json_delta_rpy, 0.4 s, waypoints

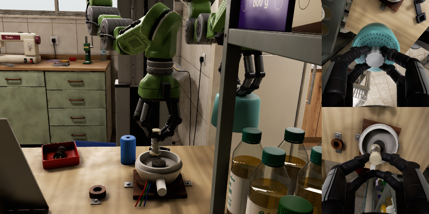R 625 -8 147, 0 -1 -100, -23 97 -1, 15, tips 18 -15 146, 18 16 146, -18 4 141, -18 -6 141. L 581 199 251, 0 0 -100, -90 -44 0, 18, tips 19 16 146, 18 -18 146, -18 -15 146, -18 13 145. Base. Camera 1284 -79 409, -95 11 -28, 11 99 2

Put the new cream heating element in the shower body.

{"right": {"position": {"x": -2.4, "y": 10.4, "z": -13.6}, "rotation": {"roll": 0.3, "pitch": 0.0, "yaw": 0.0}, "grip": 0.00, "thumb": {"thumb_x": 0.0, "thumb_y": 25.4, "thumb_z": -13.7}, "index": {"index_x": 0.0, "index_y": -36.9, "index_z": -21.8}, "middle": {"middle_x": 0.0, "middle_y": -23.5, "middle_z": -14.8}, "ring": {"ring_x": 0.0, "ring_y": 24.0, "ring_z": -15.0}}, "left": {"position": {"x": 0.0, "y": -0.3, "z": 0.4}, "rotation": {"roll": 0.1, "pitch": 0.0, "yaw": 0.0}, "grip": 0.02, "thumb": {"thumb_x": -2.8, "thumb_y": -28.1, "thumb_z": -16.0}, "index": {"index_x": 6.0, "index_y": 38.5, "index_z": -23.0}, "middle": {"middle_x": 6.0, "middle_y": 35.0, "middle_z": -21.0}, "ring": {"ring_x": 6.0, "ring_y": -31.5, "ring_z": -19.0}}, "base": {"forward": 0.1, "left": 0.0, "turn_left": 0.0}}
